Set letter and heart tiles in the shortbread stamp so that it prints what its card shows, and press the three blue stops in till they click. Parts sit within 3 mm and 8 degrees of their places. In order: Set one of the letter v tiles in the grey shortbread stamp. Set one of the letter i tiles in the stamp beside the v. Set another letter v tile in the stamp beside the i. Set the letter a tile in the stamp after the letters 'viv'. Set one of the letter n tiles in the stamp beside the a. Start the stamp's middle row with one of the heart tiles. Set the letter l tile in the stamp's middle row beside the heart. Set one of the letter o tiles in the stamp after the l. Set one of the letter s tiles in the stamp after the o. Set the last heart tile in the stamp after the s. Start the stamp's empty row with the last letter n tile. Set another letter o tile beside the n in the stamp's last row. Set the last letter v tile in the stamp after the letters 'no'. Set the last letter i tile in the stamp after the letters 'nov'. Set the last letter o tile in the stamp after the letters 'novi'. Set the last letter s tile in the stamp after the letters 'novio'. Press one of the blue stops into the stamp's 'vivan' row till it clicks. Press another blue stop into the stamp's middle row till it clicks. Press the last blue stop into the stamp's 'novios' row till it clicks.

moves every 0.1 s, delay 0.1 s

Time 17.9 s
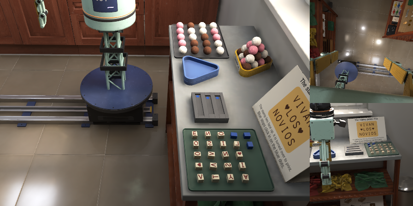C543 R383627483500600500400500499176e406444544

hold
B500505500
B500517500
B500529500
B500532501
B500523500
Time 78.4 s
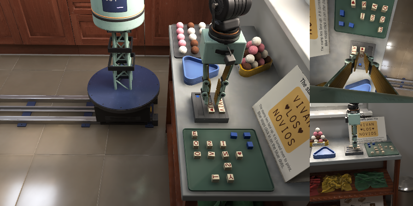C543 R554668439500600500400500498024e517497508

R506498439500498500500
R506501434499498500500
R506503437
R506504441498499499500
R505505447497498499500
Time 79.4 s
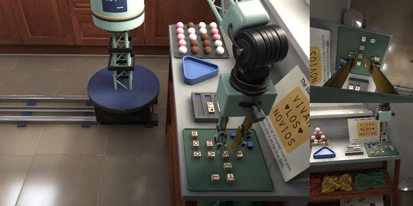C543 R558670386499600502400499493032e515556488

R501510493
R500505498
hold
hold
hold
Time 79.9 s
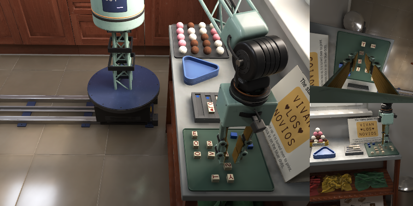C543 R559673383500600501400500493032e515558488

R500505500499499500494
R500511499
R500512499
R500510500
R500505500
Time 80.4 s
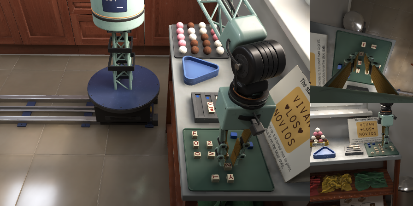C543 R559677383500600500400500492026e515560488

R500503500500500500484
R500502500
hold
hold
R500499500
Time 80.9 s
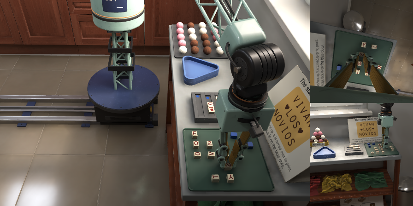C543 R559678383500600500400500492019e515561488

R500491500
R500481502
R499475510
R498476521500501500500
R497482531
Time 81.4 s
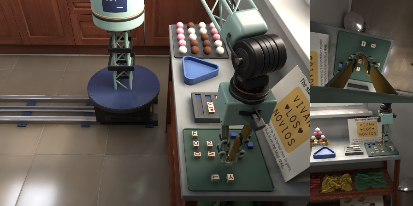C543 R558671386500600499400500492019e515544490

R497487538501501500500
R496492542
R496495549503501501500
R495497555503502501500
R495499560
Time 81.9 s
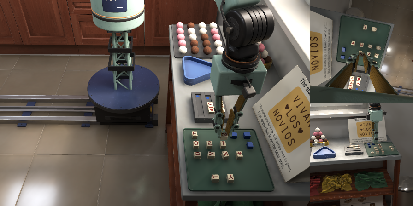C543 R557666408501600498400501494019e515512500

R494500567503502501500
R494501569503502501500
R494503564503502501500
R495504551
R497506535
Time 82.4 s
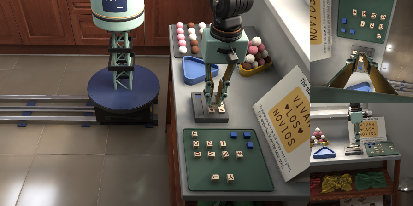C543 R554667443501600497400501498019e518491513

R498506520
R499505507
R501504500
hold
hold
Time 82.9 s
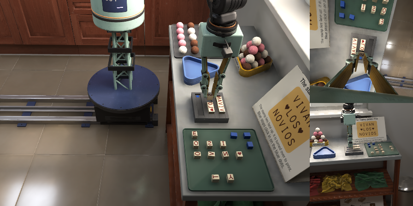C543 R553669450500600500400500498019e519491513

hold
hold
R500504500
R500508500
R500511500
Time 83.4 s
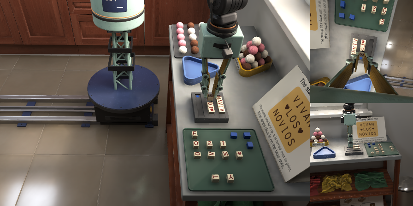C543 R553670450500600500400500498019e519492513

R500509499
R500507498
R500505498
R500503498
R500502499
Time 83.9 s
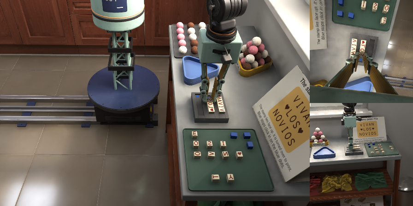C543 R553674450500600500400500498019e520495511

hold
hold
R500500500
hold
hold
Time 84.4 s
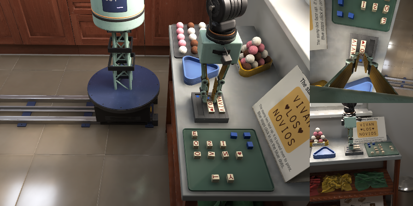C543 R553674449500600500400500498019e520495511

hold
R500500500500500500510
R500500500500500500505
hold
hold
R500498500
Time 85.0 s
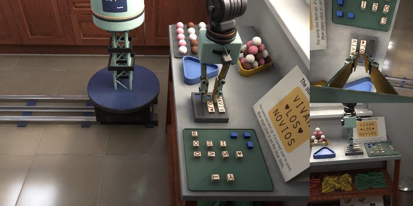C543 R553674450500600500400500498024e520495511

R500493499
R501488497500498500500
R502486490500493500500
R505487480500485500508
R508490469500476501500
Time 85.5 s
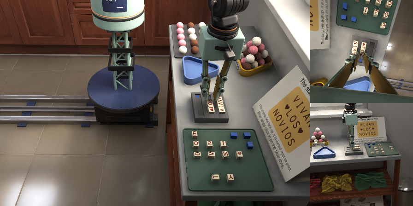C543 R554668445500600500401500487024e518493512

R510494460500468501500
R512499454500464500500
R512501451500462499500
R513501450499461499500
R513502450498460499500
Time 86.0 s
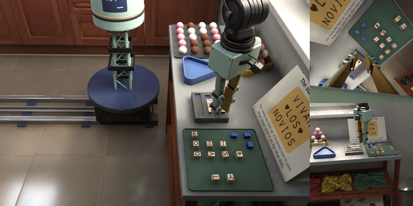C543 R560667421499600502431501428032e519510503

R513503450498460499500
R512505450498461499500
R512508454498465499500
R511511460497469498500
R508513470497477498500
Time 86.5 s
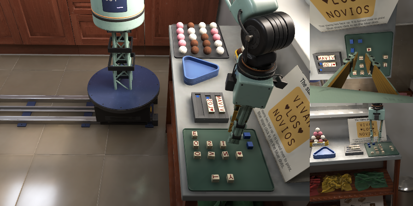C543 R566669396499600503492502400032e520539493

R505512480497486499500
R504511490497493499500
R502509497
hold
hold
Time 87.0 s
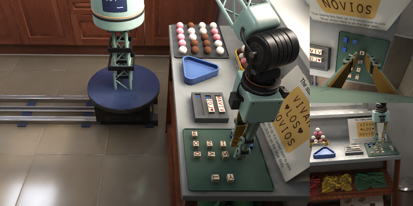C543 R567674391500600501506501400032e520549491

hold
hold
R500506499500501500494
R501510499
R500512499
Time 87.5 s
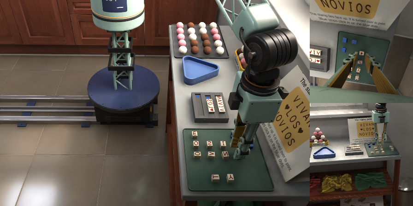C543 R567676391500600500505500400030e520550491

R500509500
R500506500
R500504500500500500484
hold
hold
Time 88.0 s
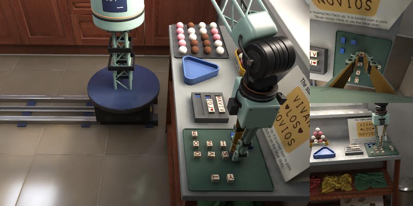C543 R567678391500600500505500400019e520553491

hold
R500498500
R500490500
R500481501500501500500
R498476508500506500500
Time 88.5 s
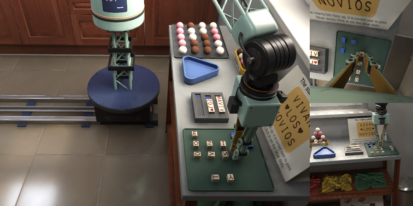C543 R567674391500600500505500400019e520549491

R496477518500512500500
R494480529500520500500
R492486538501527501500
R489493546502533501500
R488497551503537501500
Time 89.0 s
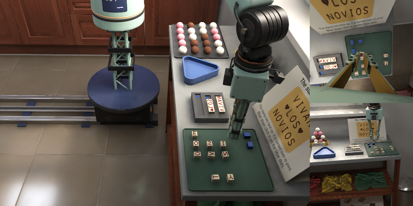C543 R564666407501600498463498407019e519519499

R487498554503538500500
R487500554503539501500
R487500554503539501500
R488501553503539501500
R488502551503537501500
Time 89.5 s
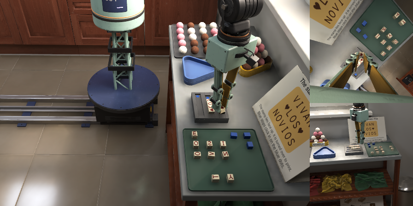C543 R557666436501600497410499456019e519496510

R489504547503534501500
R491505538503527500500
R494506525503518500500
R497505513503510501500
R499505504502504501500
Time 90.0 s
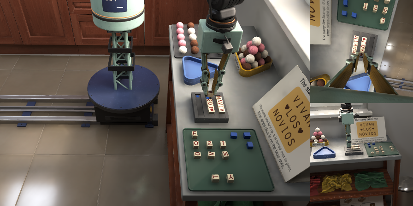C543 R553668454500600499400500498019e519488516

R500504500
hold
hold
hold
R501504500
R501509500
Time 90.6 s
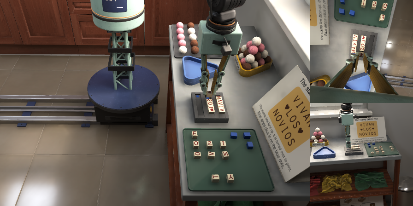C543 R553669454500600500400500499019e520489515

R501510500
R500508499
R500506499
R500505498
R500504498
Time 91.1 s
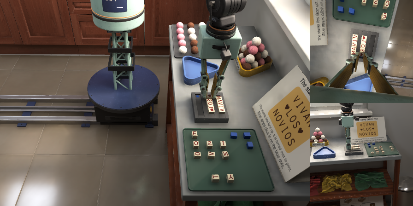C543 R553674454500600500400500499019e521493513

hold
R500502500
hold
hold
R500501500500500500510
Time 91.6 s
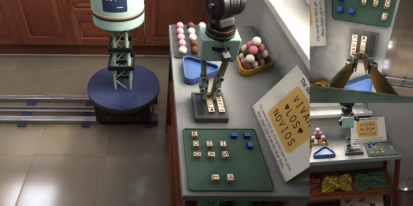C543 R553674453500600500400500499019e521493513

R500501500500500500505
hold
hold
R500498500
R500493499
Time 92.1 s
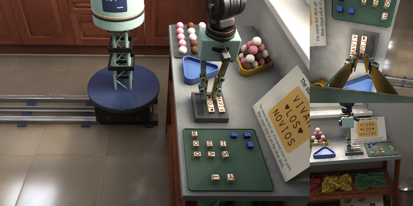C543 R553675454500600500400500498024e521493513

R500488498500501500500
R501486490500507500500
R503486479501515500508
R505489463501525500500
R507493450500533500500
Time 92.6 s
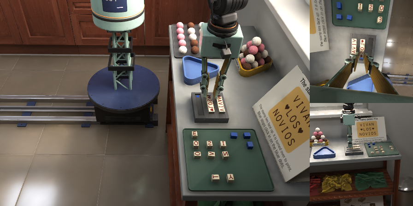C543 R554668447500600500401500514025e519493512

R508498440500539500500
R509500436499542500500
R509502436498542500500
R508504438498541499500
R508506442497538499500
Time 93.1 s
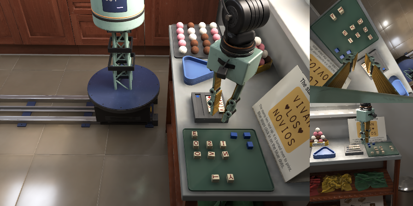C543 R558667415499600503437497578032e517517499

R507509448497534499500
R506511457496528500500
R504513467496520500500
R504512480497512499500
R502510490497506499500
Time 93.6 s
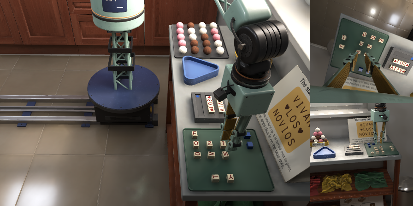C543 R561671393499600502484498599032e517544491

R501507497
hold
hold
hold
R500505500500498500494
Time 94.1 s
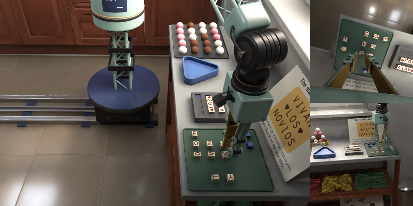C543 R561673391500600500487500599032e517544491

R500510499
R500513499500498500500
R500510500
R500506500
R500502500499500499484
